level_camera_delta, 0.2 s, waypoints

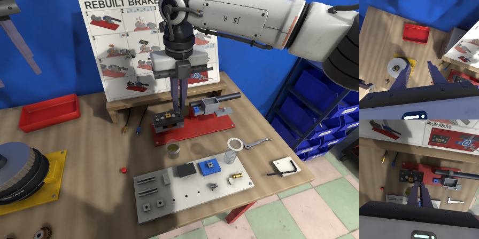R -2 348 372, 0 100 -1, 96 1 28, 8. L -341 195 307, -18 97 18, 71 0 70, 58. Base. Head 0 48. Camera 482, 0 74 67, 100 0 0

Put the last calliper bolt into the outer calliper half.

R500507503501499500492 L500500500 B500500500 E500500
